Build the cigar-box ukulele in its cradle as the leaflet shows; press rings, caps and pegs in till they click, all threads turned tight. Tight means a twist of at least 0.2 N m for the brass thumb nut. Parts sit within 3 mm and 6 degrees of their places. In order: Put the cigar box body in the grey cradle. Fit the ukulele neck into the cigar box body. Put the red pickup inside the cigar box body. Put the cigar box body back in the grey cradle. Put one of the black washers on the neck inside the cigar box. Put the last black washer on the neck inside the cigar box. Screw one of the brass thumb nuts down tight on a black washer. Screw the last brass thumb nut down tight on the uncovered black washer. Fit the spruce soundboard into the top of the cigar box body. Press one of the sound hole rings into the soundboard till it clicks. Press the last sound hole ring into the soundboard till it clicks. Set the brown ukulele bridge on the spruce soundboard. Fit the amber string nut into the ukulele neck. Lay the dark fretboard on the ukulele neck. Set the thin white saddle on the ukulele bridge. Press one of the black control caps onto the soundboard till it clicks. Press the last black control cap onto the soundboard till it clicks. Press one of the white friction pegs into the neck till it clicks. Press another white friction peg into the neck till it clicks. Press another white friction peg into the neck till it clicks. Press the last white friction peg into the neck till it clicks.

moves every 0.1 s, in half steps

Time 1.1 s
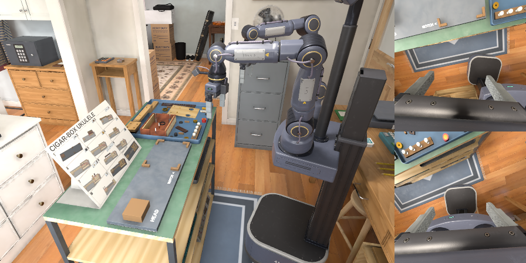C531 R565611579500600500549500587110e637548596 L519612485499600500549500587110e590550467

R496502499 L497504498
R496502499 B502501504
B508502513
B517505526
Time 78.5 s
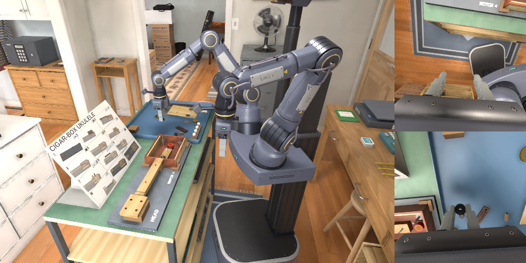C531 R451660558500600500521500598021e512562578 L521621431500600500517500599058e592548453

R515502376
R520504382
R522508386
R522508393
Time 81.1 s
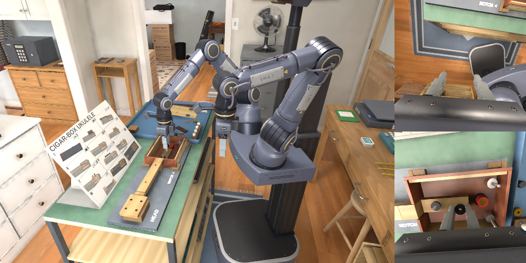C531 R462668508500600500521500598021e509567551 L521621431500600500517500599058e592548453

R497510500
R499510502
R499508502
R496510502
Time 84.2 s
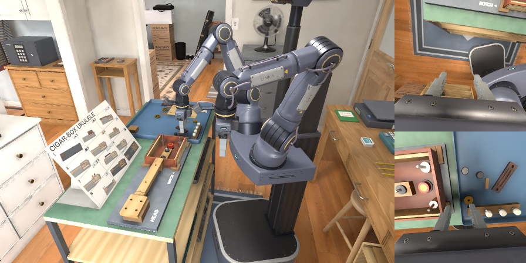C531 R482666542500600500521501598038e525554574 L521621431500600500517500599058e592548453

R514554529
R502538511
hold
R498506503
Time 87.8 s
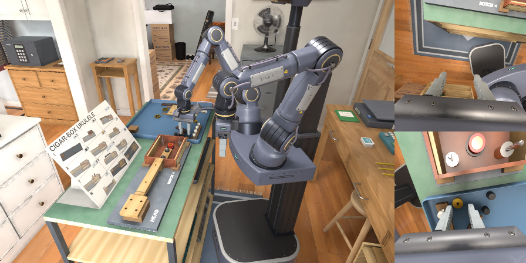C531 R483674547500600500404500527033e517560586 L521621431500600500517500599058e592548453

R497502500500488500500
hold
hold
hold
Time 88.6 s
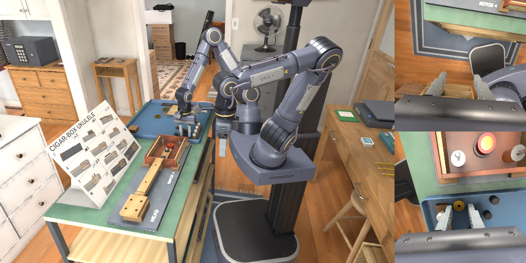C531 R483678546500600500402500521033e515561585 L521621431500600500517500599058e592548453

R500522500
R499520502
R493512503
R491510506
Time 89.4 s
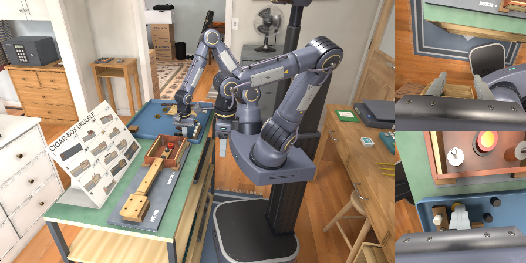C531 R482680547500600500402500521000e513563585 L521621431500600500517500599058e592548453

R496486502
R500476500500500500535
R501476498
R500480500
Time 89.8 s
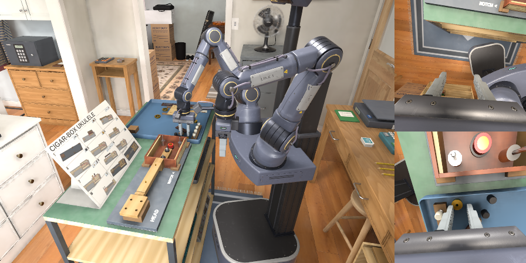C531 R482675547500600500402500521035e517560586 L521621431500600500517500599058e592548453

R499488502
hold
hold
R497504500
R497506500498500499496
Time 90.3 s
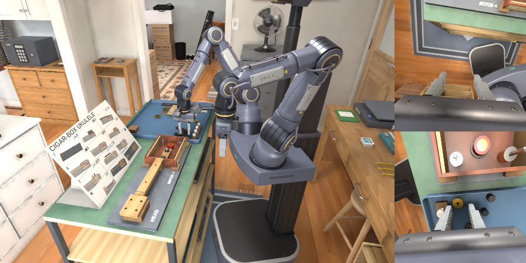C531 R482674547500600500402500521035e517560586 L521621431500600500517500599058e592548453

R501522498
R505540496
R505544496
R500538500
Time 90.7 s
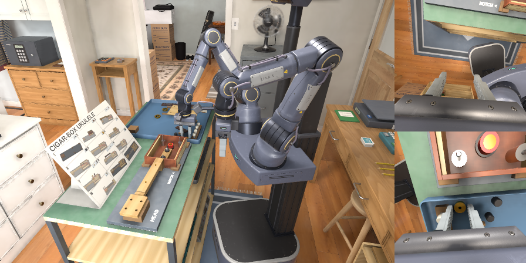C531 R484681546500600499402500521031e512563584 L521621431500600500517500599058e592548453

R497524500500500500500
hold
R496502502
R496502502500500500469
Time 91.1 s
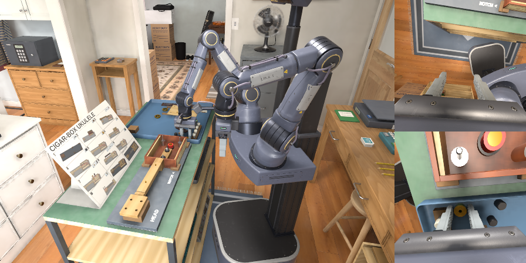C531 R484682546500600500402500521031e512563583 L521621431500600500517500599058e592548453

hold
hold
hold
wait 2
R496486502
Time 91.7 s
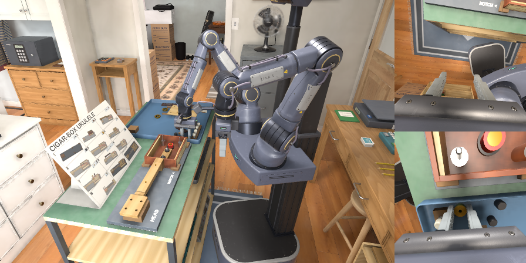C531 R484682546500600500402500521026e512563583 L521621431500600500517500599058e592548453

R496466502
R496440499500498500500 L496502502
R491422489500496500500
R477422459500484500500
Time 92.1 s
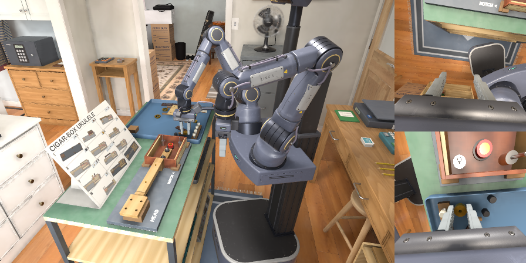C531 R483670545500600500402500520026e519559587 L521621431500600500517500599058e592548453

R462442429500472497500
R451468406500464497500
R447488396500460500500
R445500392499458502500
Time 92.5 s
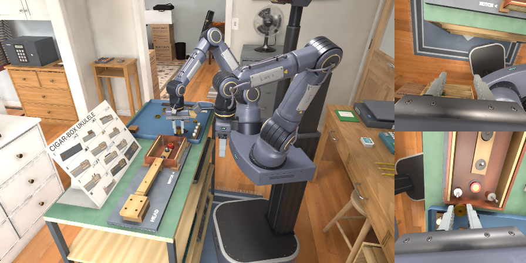C531 R475662526501600500400501496026e513562579 L521621431500600500517500599058e592548453

R447504398499460502500
R449506402499462502500
R450508408499464502500
R454512413500468500500
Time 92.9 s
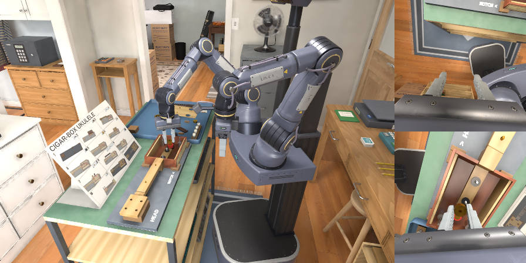C531 R465662505500600500405500468026e502571565 L521621431500600500517500599058e592548453

R461516428500472500500
R473522449499480502500
R483524473499488502500
R493518490
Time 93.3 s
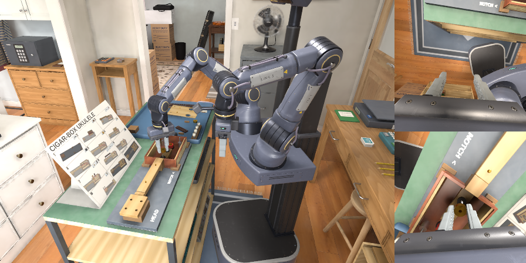C531 R459666493500600500411500453026e496580556 L521621431500600500517500599058e592548453

hold
R496504502
hold
hold
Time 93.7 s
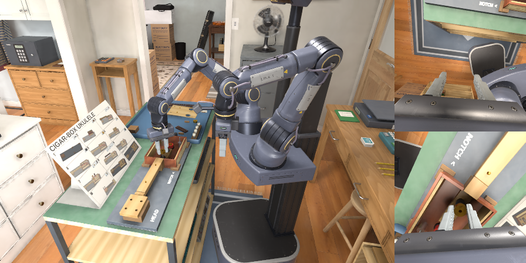C531 R459666493500600500411500454026e496580556 L521621431500600500517500599058e592548453

R497506500
R497510500
R497512500
R496512502498502499500
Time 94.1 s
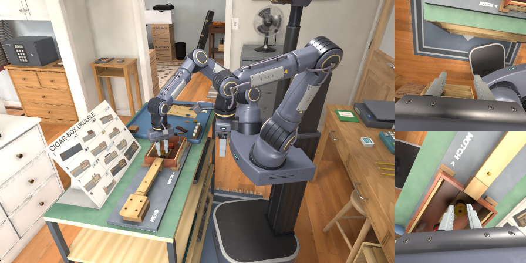C531 R459667493500600500411500454026e496580555 L521621431500600500517500599058e592548453

R498510503498516499500
R498508503500530500500
R497506500500538500500
R497508500500538500500
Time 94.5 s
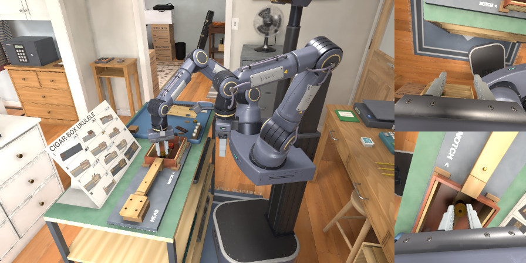C531 R459669493500600500405500470026e497580554 L521621431500600500517500599058e592548453

R497508500500538500500
R499508502500534500500
R499508502500522500500
R496510502
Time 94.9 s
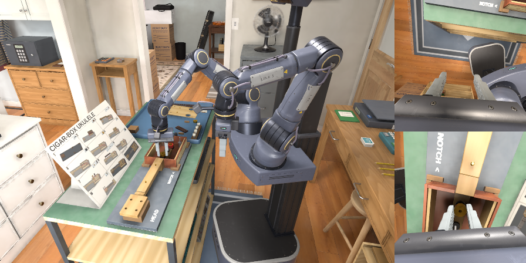C531 R459670493500600500400500493026e497579553 L521621431500600500517500599058e592548453

R497512500
R497512500
hold
hold
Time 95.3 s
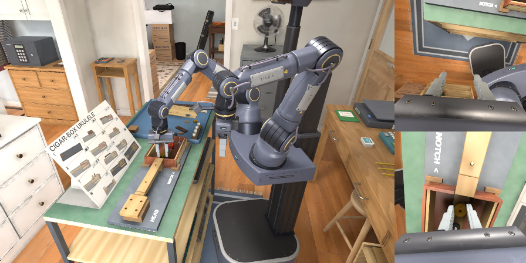C531 R459671493500600500400500493026e497580552 L521621431500600500517500599058e592548453

R498502503
hold
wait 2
R497504500500546500500
R497506500500592500500
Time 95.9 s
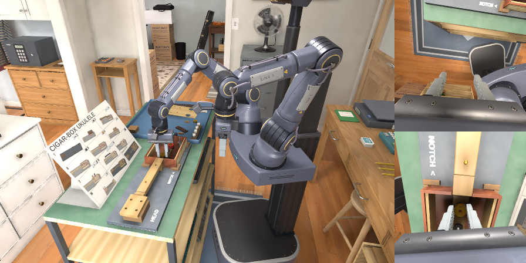C531 R459671493500600500401500515026e498579552 L521621431500600500517500599058e592548453

R497506500498612499500
R499506502500612497500
R499506502501612498500
R499506502501612498500
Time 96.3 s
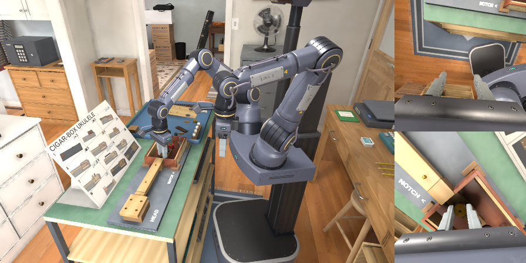C531 R459671493500600500443500582026e502577547 L521621431500600500517500599058e592548453

R499508502500614500500
R499508502500612500500
R499508502498612499500
R499508502500612497500
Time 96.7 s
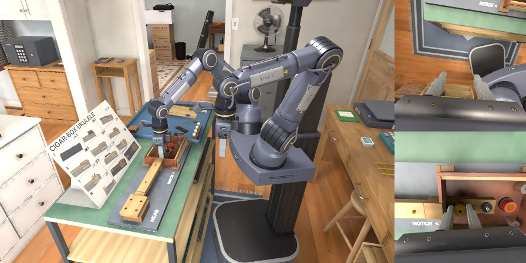C531 R459671493500600499521501598026e506575541 L521621431500600500517500599058e592548453

R499508502501612498500
R500508500501612498500
R498508499500614500500
R498508499500614500500
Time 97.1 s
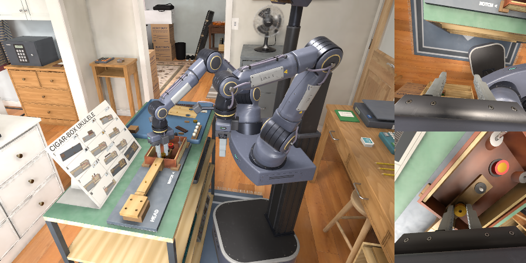C531 R459671493500600500586500551026e510574535 L521621431500600500517500599058e592548453

R498508499500612500500
R497508500500610500500
R497508500500612500500
R497508500500614500500
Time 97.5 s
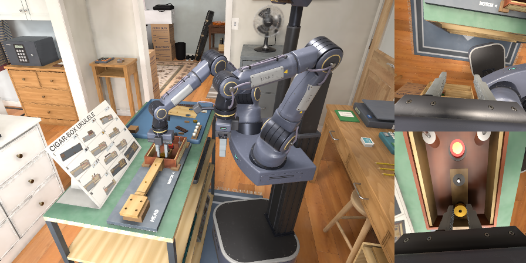C531 R459671493500600500593500463026e516575526 L521621431500600500517500599058e592548453

R497508500500612500500
R497508500500606500510
R497508500500570500508
hold
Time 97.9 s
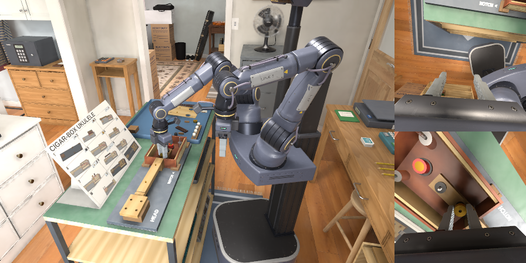C531 R459671493500600500563500422033e519576522 L521621431500600500517500599058e592548453

hold
R497504500498492499500
R499502502498452499500
R499502502500408500500
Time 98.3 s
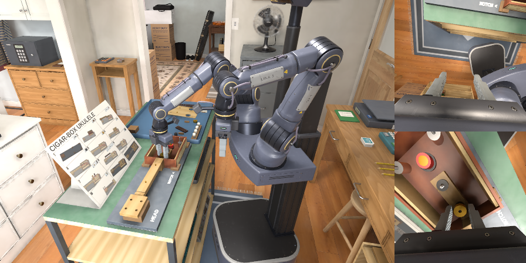C531 R459672493500600499579500439034e518576523 L521621431500600500517500599058e592548453

R499504502500386500500
R496504502500384500500
R496504502500380500500
R497502500500380500500
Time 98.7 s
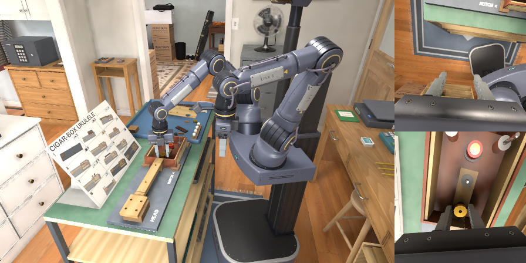C531 R459672493500600500598500520034e513575530 L521621431500600500517500599058e592548453

R499502502500382500500
R497502500498382499500
R496504502498382499500
R496504502500384500500
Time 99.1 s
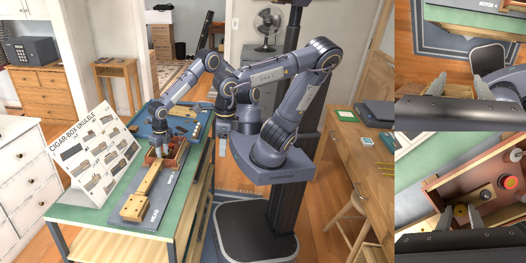C531 R459672493500600500549500587034e509574537 L521621431500600500517500599058e592548453

R499504502500382500500
R500502500500380500500
R496504502500382500500
R496504502500380500500
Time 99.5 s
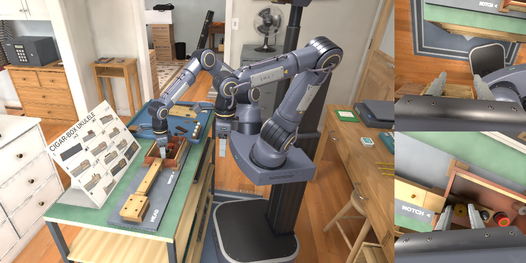C531 R459672493500600500466500594034e504576543 L521621431500600500517500599058e592548453

R497504500500382500500
R499502502498380499500
R499502502500382500500
R498504503500380500500
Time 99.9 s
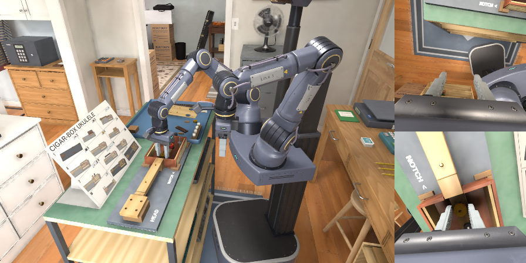C531 R459672493500600500407500536034e500578549 L521621431500600500517500599058e592548453

R497504500500380500500
R496504502500380500500
R497504500500382500500
R499504502500380500500
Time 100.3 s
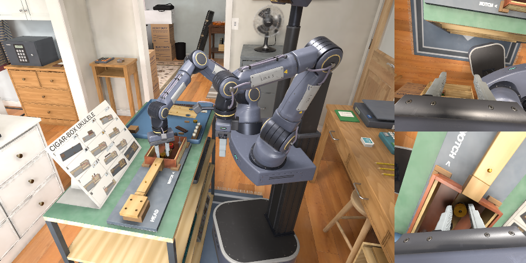C531 R459672493500600500412500452034e496581554 L521621431500600500517500599058e592548453

R497504500500380500500
R499504502500380500500
R497504500498384499500e488514513
R497502500498390499486
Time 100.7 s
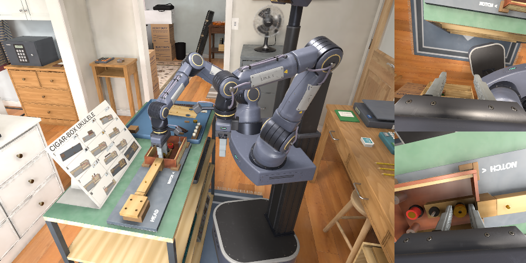C531 R459672493500600500479500402034e492585558 L521621431500600500517500599058e592548453

R496502502500430500500
R499504502500472500500
hold
hold
hold
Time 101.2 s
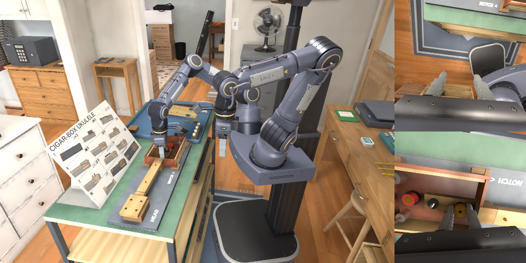C531 R459672493500600500501500400026e491587560 L521621431500600500517500599058e592548453

R497504500500550500490
R497504500500598500500
R497504500500618500500
R497504500500622500500
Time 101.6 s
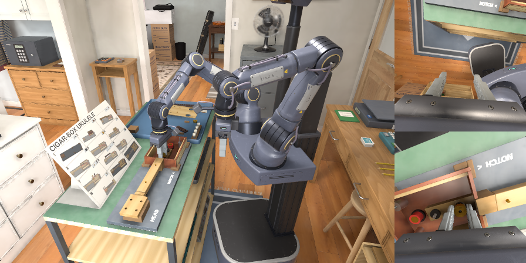C531 R459672493500600500439500421026e494583556 L521621431500600500517500599058e592548453

R497504500500622500500
R499504502500620500500
R499504502500622500500
R499504502500618500500
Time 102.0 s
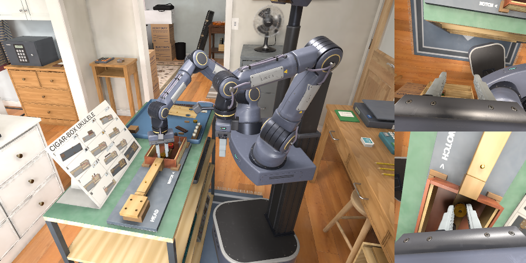C531 R459672493500600500400500496026e498579551 L521621431500600500517500599058e592548453

R499504502500618500500
R499504502501622498500
R499504502500620497500
R496504502500622500500
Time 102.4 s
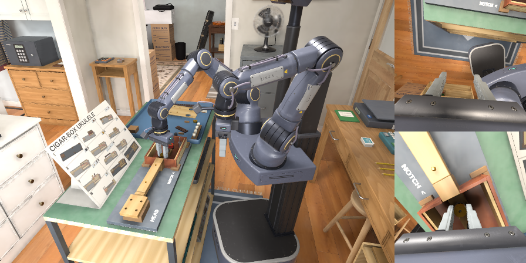C531 R459672493500600500425500566026e501577547 L521621431500600500517500599058e592548453

R496504502500620500500
R496504502500622500500
R496504502500620500500
R497504500500620500500e532488466
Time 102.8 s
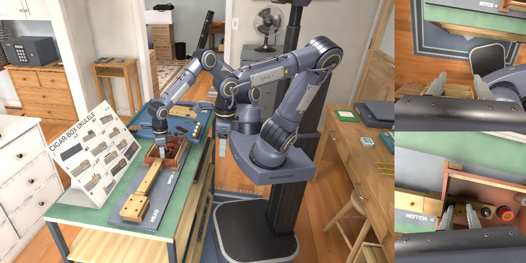C531 R459672493500600500503500600026e505575541 L521621431500600500517500599058e592548453

R497504500500622500500
R497504500500620500500
R499504502500622500500
R497504500500622500500
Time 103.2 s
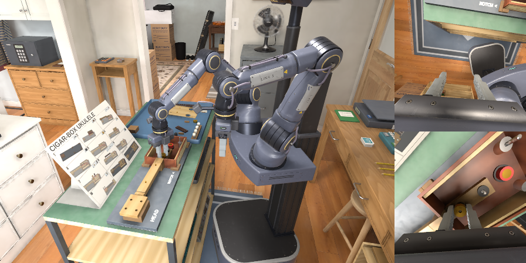C531 R459672493500600500585500552026e511574533 L521621431500600500517500599058e592548453

R496504502500618500500
R496504502500618500500
R496504502500622500500
R499504502500622500500
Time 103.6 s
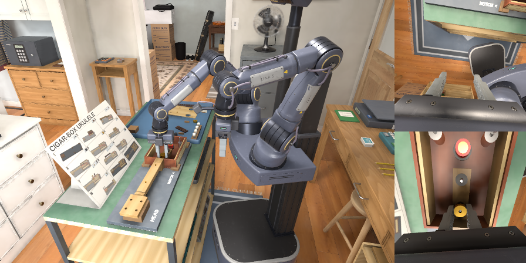C531 R459672493500600500598500480025e515575528 L521621431500600500517500599058e592548453

R499504502500622500500
R499504502501612498510
R499504502501570498509e533504464
R497504500500528500500
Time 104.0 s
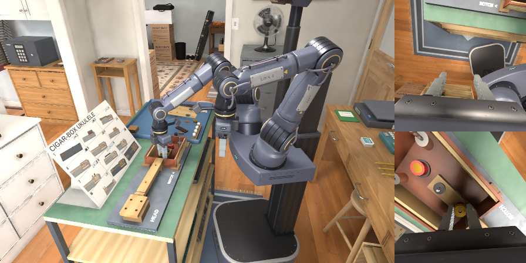C531 R459672493500600500559500419025e519577521 L521621431500600500517500599058e592548453

hold
hold
hold
hold
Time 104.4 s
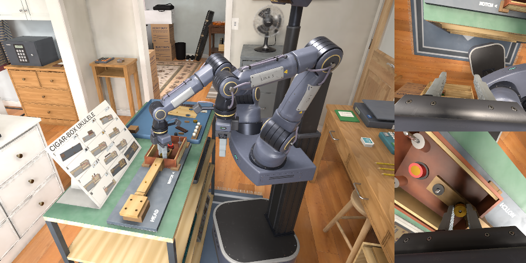C531 R459672493500600500557500418028e519577521 L521621431500600500517500599058e592548453

hold
R498504503500492500500
R498504503498454499500
R498502503498410499500
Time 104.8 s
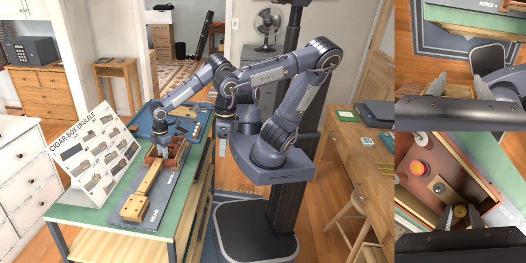C531 R459672493500600500567500426034e518577522 L521621431500600500517500599058e592548453

R496502502500386500500
R497504500500382500500
R497504500500382500500
R496502502500380500500
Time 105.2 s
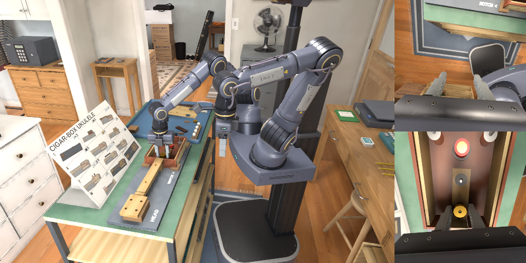C531 R459672493500600500600500501034e514575529 L521621431500600500517500599058e592548453

R498502503498382499500
R499504502498382499500
R497504500500380500500
R497502500500384500500
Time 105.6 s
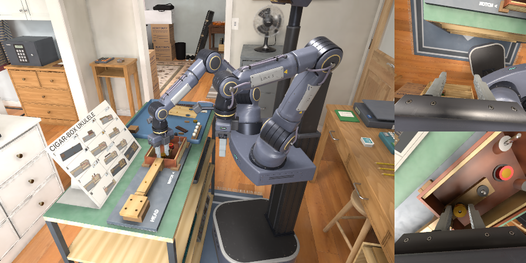C531 R459672493500600500565500576034e509575536 L521621431500600500517500599058e592548453

R497504500498382499500
R498504503498384499500
R498504503500382500500
R497502500500384500500
